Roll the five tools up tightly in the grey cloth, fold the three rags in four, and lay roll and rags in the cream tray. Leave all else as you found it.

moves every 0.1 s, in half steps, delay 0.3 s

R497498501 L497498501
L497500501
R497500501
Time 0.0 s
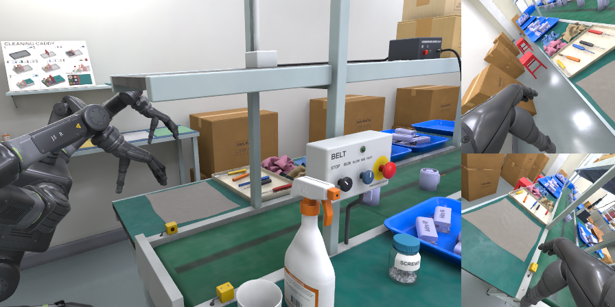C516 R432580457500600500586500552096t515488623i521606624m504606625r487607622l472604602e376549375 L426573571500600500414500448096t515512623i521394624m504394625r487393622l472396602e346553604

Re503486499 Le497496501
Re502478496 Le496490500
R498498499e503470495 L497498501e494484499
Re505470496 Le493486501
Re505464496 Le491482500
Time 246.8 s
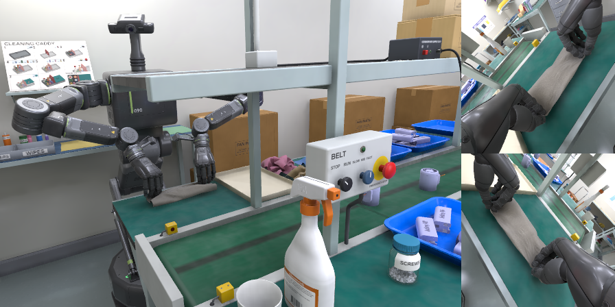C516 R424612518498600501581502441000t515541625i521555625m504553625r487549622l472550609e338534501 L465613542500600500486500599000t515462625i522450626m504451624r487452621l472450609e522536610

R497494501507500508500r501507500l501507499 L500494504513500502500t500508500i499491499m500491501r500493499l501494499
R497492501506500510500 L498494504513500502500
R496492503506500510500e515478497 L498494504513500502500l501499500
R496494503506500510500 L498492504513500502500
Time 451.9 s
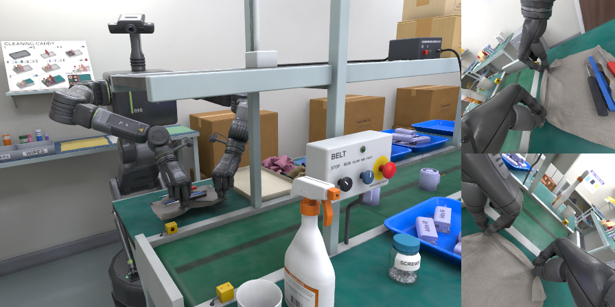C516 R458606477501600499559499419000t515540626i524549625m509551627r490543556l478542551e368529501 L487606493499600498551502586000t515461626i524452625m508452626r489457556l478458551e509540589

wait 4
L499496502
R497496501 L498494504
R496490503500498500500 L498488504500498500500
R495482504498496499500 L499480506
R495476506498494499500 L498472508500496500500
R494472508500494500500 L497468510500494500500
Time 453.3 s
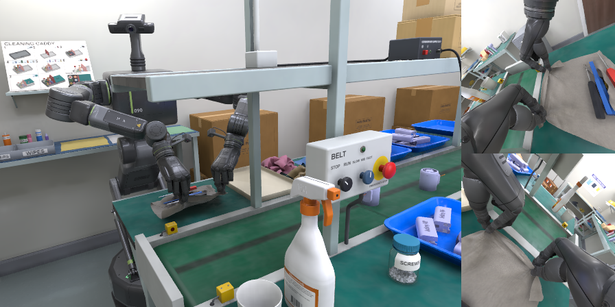C516 R457600478501600499563498422000t515540626i524549625m509551627r490543556l478542551e365525501 L487600495499600498548502588000t515461626i524453625m508452626r489457556l478458551e512536591

R489472517500494500500 L491472518500494500500e512472513
R489474517500492500500 L488472519501494498500
R486474518500492500500 L488474519501494498500
R486476518500492500500 L487476520500494500500
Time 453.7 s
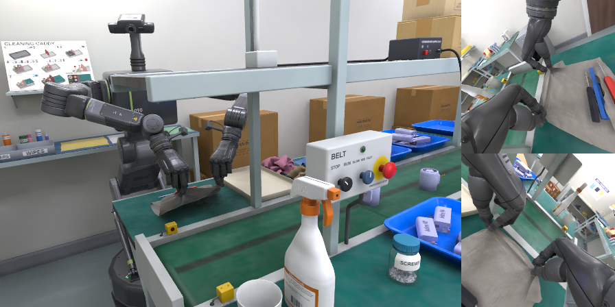C516 R455595481501600499567498426000t515540626i524549625m509551627r490543556l478542551e362521500 L485595498499600498545502589000t515461626i524453625m508452626r489457556l478458551e514531594

R487478520500492500500 L488476523500494500500
R486478522500492500500 L487476525500496500500
R486478522500492500500 L488478523500494500500
R487482520500494500500 L487482520
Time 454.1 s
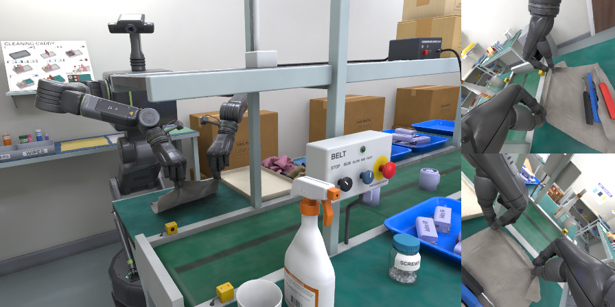C516 R453591484502600499571498430000t515540626i524549625m509551627r490543556l478542551e359519500 L483590501499600498541502591000t515461626i524453625m508452626r489457556l478458551e517526597

R490486515500494500500 L489484517500496500500
R493490510 L494490512
hold
hold
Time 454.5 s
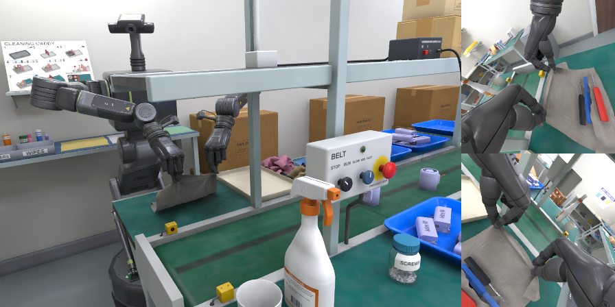C516 R451587488502600499574498433000t515540626i524549625m509551627r490543556l478542551e355517500 L481586505499600498538502593000t515461626i524453625m508452626r489457556l478458551e518523600

L499496502
hold
hold
R497496501
R500494500 L500496500
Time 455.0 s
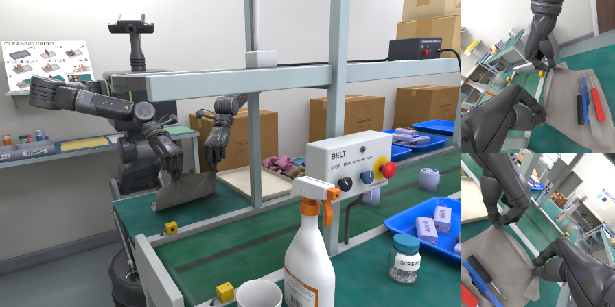C516 R451587488502600499575498433000t515540626i524549625m509551627r490543556l478542551e355517500 L480586506499600498538502593000t515461626i524453625m508452626r489457556l478458551e519523600

R501494498 L501496498
R502494496 L502494496
R503492495 L502494496
R503490495 L502494496
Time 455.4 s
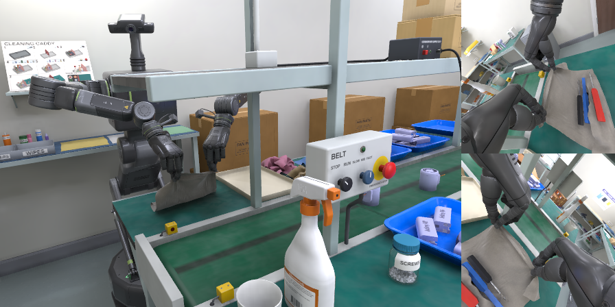C516 R451587488502600499575498433000t515540626i524549625m509551627r490543556l478542551e355516500 L480586506499600498538502593000t515461626i524453625m508452626r489457556l478458551e518523600

R502492496 L504494497
R502492496 L504496497
L503496499
R499494497 L501496498
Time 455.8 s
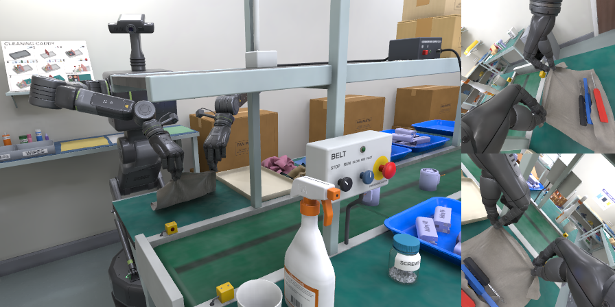C516 R451585487502600499575498433000t515540626i524549625m509551627r490543556l478542551e355516500 L481585505499600498538502593000t515461626i524453625m508452626r489457556l478458551e518523599

L500496500
hold
hold
hold
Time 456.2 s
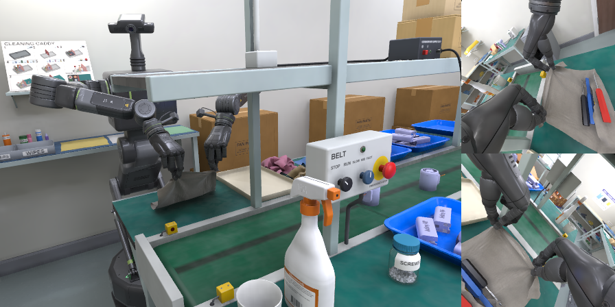C516 R452585486502600499575498434000t515540626i524549625m509551627r490543556l478542551e356516500 L481585504499600498538502593000t515461626i524453625m508452626r489457556l478458551e518523599

hold
hold
R498496504 L497496505
R496494507 L496494507
